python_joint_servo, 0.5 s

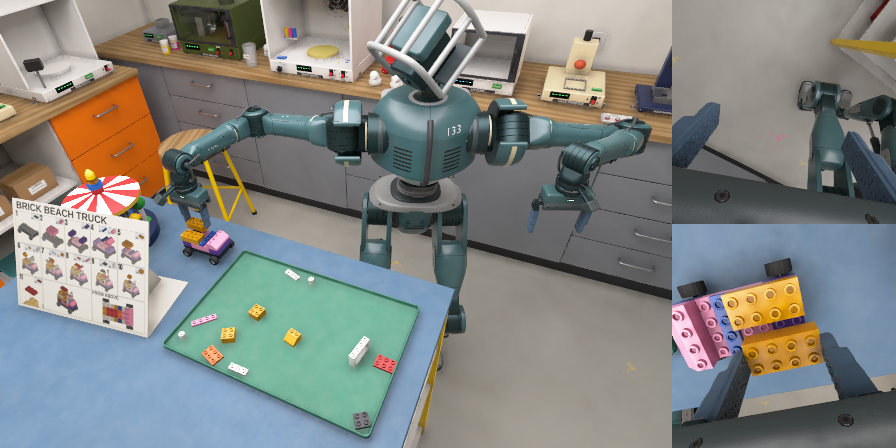R joints 102 119 -97 91 -96 93 -8, 176 -668 90, 1 -1 -100, -34 -94 0, 62. L joints 134 96 -120 144 -81 102 -130, 249 328 148, 0 1 -100, 0 -100 -1, 110. Torso joints 385. Base. Camera 1116 -137 906, -75 -9 -66, -8 100 -5
right.servo_j([1.776, 2.080, -1.687, 1.592, -1.672, 1.629, -0.140])
right.gripper.move(0.062)
left.servo_j([2.344, 1.680, -2.094, 2.516, -1.421, 1.779, -2.269])
left.gripper.move(0.110)
torso.move(0.385)
base.move(0.000, 0.000, 0.000)

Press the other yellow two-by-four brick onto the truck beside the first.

right.servo_j([1.773, 2.072, -1.702, 1.601, -1.669, 1.613, -0.120])
right.gripper.move(0.051)
